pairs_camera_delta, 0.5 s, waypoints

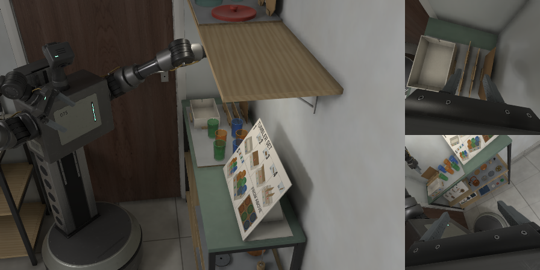R -498 -69 1431, 65 47 60, -6 81 -58, 110. L 161 -257 2017, -7 48 88, 99 -7 12, 50. Base. Camera 1964, 0 -82 -57

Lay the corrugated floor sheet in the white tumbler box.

R: position x=-1 y=+1 z=-1 | L: position x=+8 y=+9 z=+12 rotation rx=-1.7 ry=+1.4 rz=-1.2 | base forward=+0 left=+0 turn_left=+0.0
